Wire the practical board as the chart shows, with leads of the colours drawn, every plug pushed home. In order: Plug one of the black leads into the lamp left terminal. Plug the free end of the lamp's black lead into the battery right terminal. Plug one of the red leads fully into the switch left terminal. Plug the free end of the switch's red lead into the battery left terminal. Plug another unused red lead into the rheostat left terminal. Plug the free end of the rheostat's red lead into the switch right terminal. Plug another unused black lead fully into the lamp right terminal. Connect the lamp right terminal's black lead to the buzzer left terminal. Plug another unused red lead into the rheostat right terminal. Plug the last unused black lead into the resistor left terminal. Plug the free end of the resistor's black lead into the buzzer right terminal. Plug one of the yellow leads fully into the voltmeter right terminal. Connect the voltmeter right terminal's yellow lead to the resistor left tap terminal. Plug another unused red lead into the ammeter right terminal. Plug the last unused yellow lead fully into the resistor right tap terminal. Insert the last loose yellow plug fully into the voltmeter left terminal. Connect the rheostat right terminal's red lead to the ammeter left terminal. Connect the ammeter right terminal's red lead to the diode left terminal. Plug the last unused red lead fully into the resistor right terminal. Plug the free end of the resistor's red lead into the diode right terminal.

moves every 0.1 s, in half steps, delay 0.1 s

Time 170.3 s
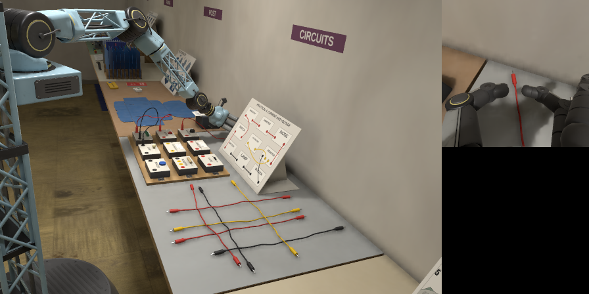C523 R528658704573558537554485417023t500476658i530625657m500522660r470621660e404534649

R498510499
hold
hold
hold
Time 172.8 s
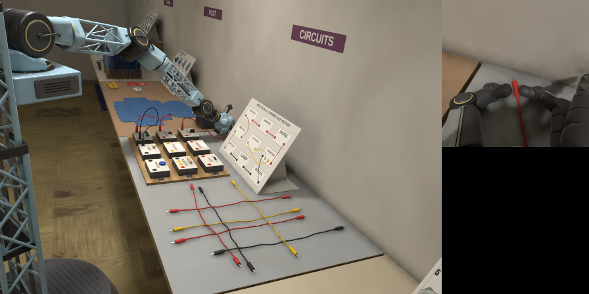C523 R536666710573557536553485416012t500482658i530625657m500517660r470624658e407551646

hold
Rt500505500
hold
Rt500504500
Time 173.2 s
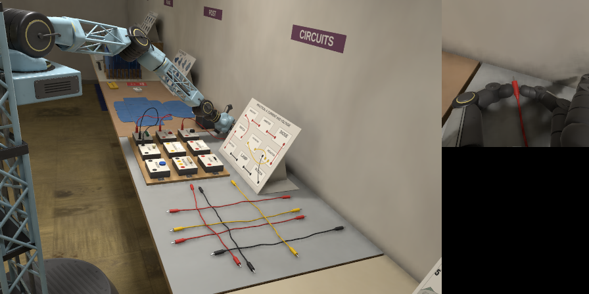C523 R536666710574557536552485416009t500486658i530625657m500518660r470624658e407551646

Rt500504500
Rt500504500
Rt500501498m500496498
Rt500507495i500497503m500486493r500497502
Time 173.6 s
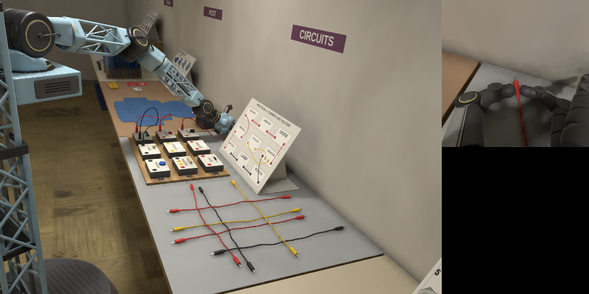C523 R536666710574557536552485416006t500489658i530625657m500518660r470624658e407551646

Rt500512491i500493506m500478487r500494505
Rt500515490i500491508m500476485r500490508
Ri500492506m500476486r500490508
Rt500516489i500492506r500490508
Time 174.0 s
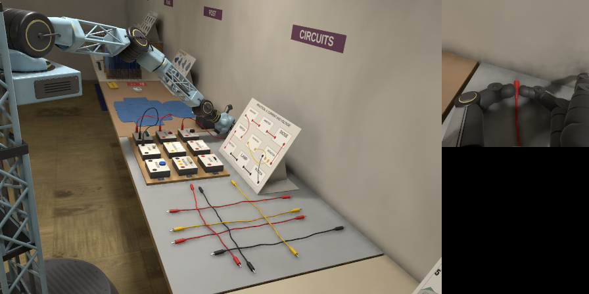C523 R536666709574557535552484416005t500488658i530618663m500516659r470619662e406552647

Ri500493505r500490507
R501512498503500500500r500491507
hold
hold
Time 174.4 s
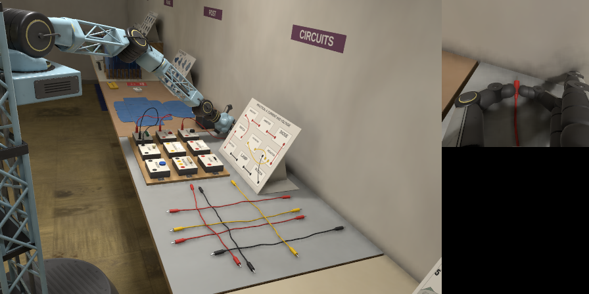C523 R536666709575557534551483416004t500488658i530606671m500516659r470618663e405553647

R500504500
R498494499i500502499r500491507
R488472495503504505500
R476448491504510508500
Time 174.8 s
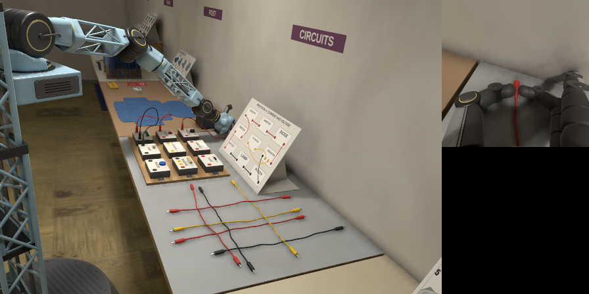C523 R536665708575557534551483416004t500488658i530607671m500515659r470613667e404549648

R462424484505516512500
R448414478506522518500
R439406470505528522500
R431408464504530524500
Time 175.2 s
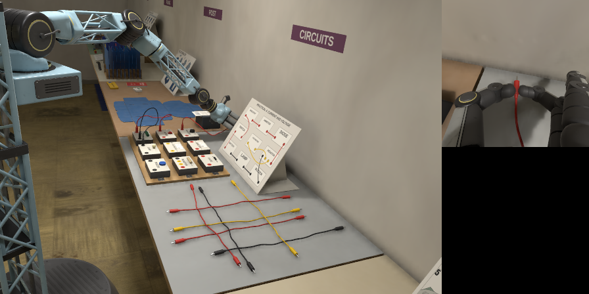C523 R527650705572563527542492409004t500488658i530608670m500515659r470606671e397526652

R428416456501530530500
R427430445498530537500
R428446433493530549500e492394478
R426462426490526556500
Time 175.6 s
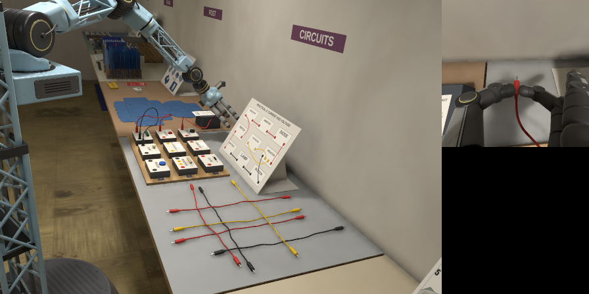C523 R511634694561578514523500403004t500488658i530608670m500515659r470606671e389502651

R425470418490524562500
R426478413491522565500
R424482416494522567500
R423490421496520567500
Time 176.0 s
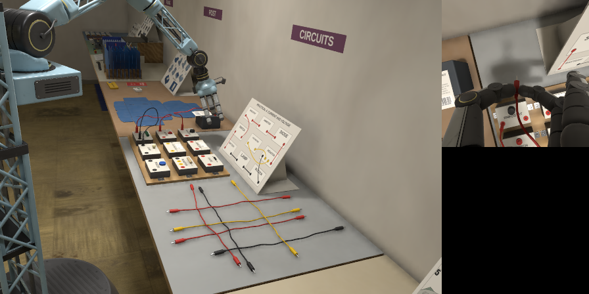C523 R495629677525597503506501400004t500488658i530608670m500515659r470606671e400485641

R421498429498518566500
R419506438501516565500
R414516450502514564500
R412524459503510559500
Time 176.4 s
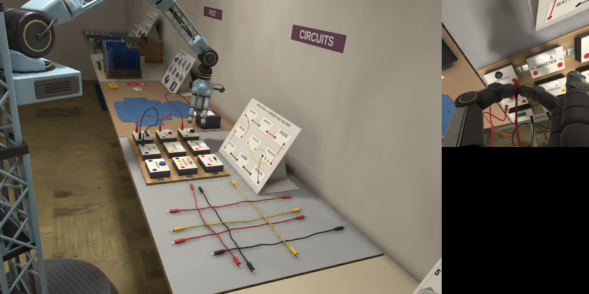C523 R477630664481598502492501400004t500488658i530608670m500515659r470606671e415482630

R409532469502508554500
R406536479502508548500
R407542490501506537500
R412546497501504527500
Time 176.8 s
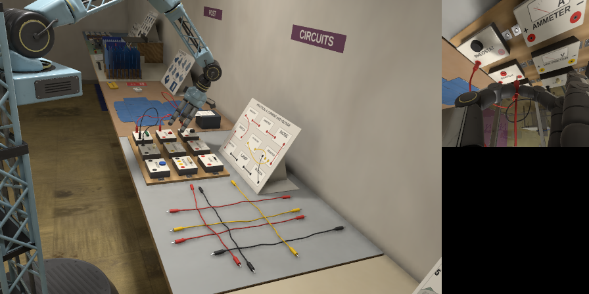C523 R457636658449586506486499401004t500488658i530608670m500515659r470606671e424489627

R427546504500502518500t500515489m500479488r500501499
R448542504498500512500t500516488m500478487
R472530503498500506500t500515488m500479488
R487520503497500503500t500512491i500498501m500484492r500502499
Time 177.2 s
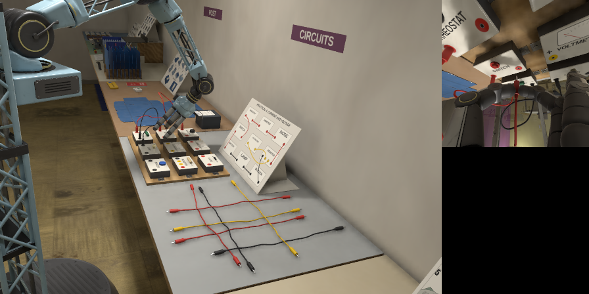C523 R444645659440579506485496401004t500488658i530608670m500516659r470603673e425496629

Rt500509493m500489495
Rt500508494m500490496
R498500499i500497501m500490495r500503498
R498500499i500497502
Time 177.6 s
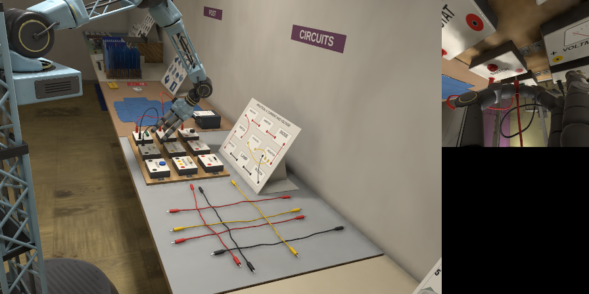C523 R443647659439579506485495401004t500489658i530606672m500516660r470605672e426497629

Ri500496502
hold
hold
Ri500509494m500489494r500506496
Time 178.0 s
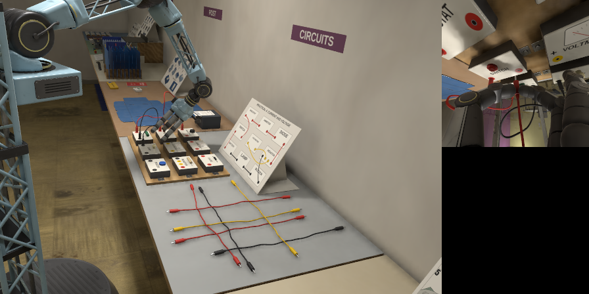C523 R443647659439579506485495401005t500489658i530601674m500516660r470604673e426497629

Ri500515491
Ri500515490r500506496
Ri500514489r500506496
Ri500510492r500506496
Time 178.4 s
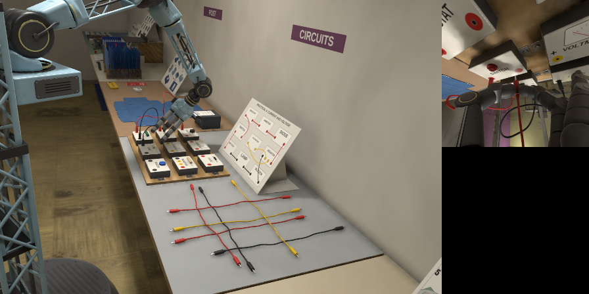C523 R443647659439579506485495401005t500489658i530617663m500516660r470610669e426497629

Ri500509492r500506496
Rr500506496
Ri500502498r500505496
hold
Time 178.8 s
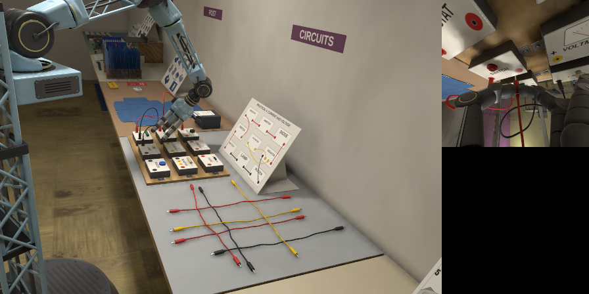C523 R443647659439579506485495401005t500489658i530622659m500516660r470616664e426497629

hold
R501500498497510500500
R501502496494520501500
R502504494494524501500
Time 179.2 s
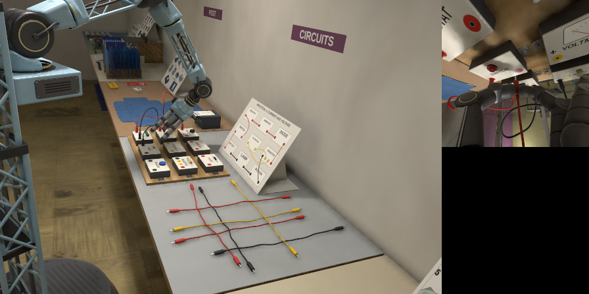C523 R443647659439579508478493403005t500489658i530624658m500516660r470616665e426497629

R501504496493524502500e503498497
R501502496495524503500
R501502496495522503500
R502502494495524503500
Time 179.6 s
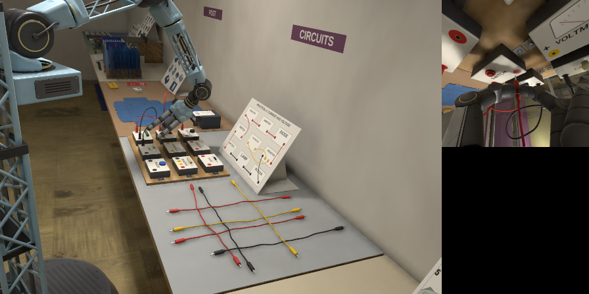C523 R443648658440578515462489408005t500489658i530624658m500516660r470616665e427496628

R501504496495524503500
R500504497493524505500
R501502496493522505500
R501504496
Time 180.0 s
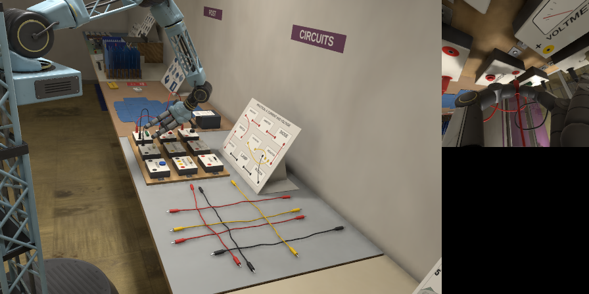C523 R443649658441577522447483417005t500489658i530624658m500516660r470616665e429496626

R501506498
R499504502500500500500
hold
hold
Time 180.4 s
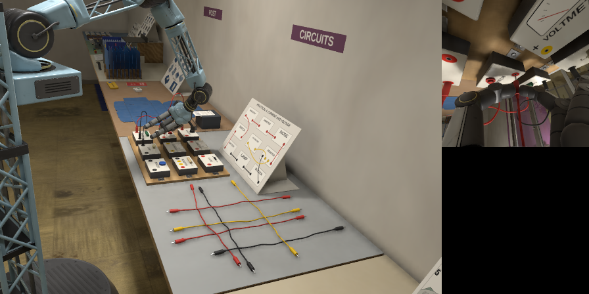C523 R443650658441577523446483418005t500489658i530624658m500516660r470616665e429496626

hold
hold
hold
hold
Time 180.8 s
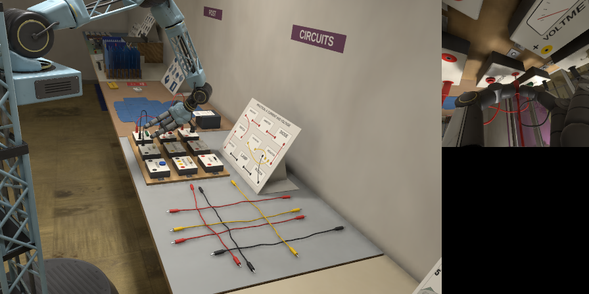C523 R443650658441577523446483418005t500489658i530624658m500516660r470616665e429496626

hold
R500506500
R498512499
R498514499
R498510499
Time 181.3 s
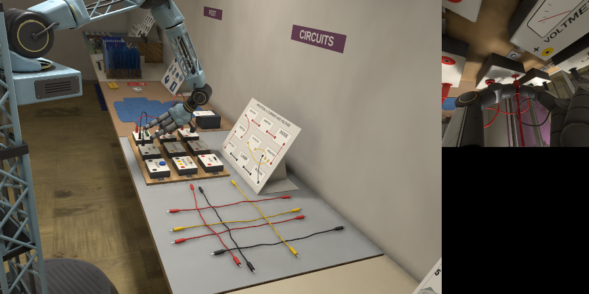C523 R443651658441577523446483418005t500489658i530624658m500516660r470616665e430498626

R498506496
hold
R498504499
hold
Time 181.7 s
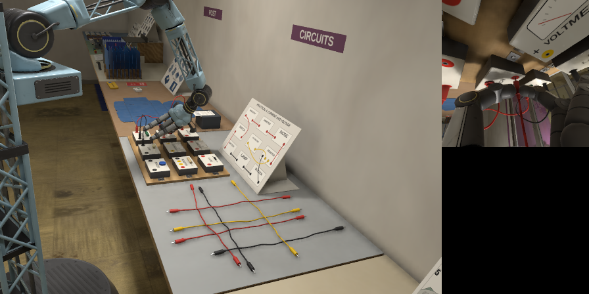C523 R443652657441577523446483418005t500489657i530624658m500517661r470616665e430498626

hold
hold
hold
R498504499
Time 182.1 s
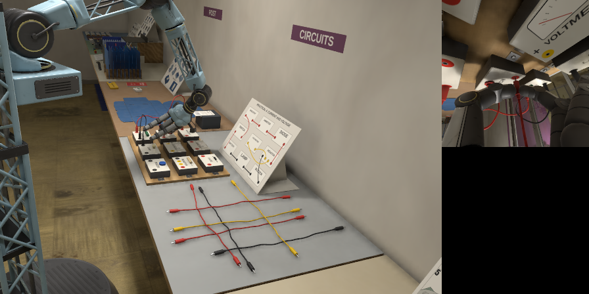C523 R443652657441577523446483418005t500489657i530624658m500517661r470616665e430498626

R498508499
R498512499
R498516499
R497516500
R497516500
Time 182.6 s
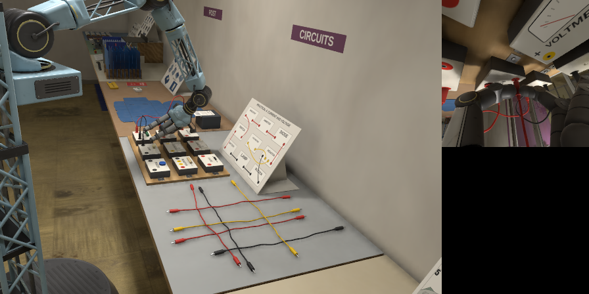C523 R443653657441577523446483418005t500490656i530624658m500517661r470616665e430500626

R497514500
R498512499
hold
hold
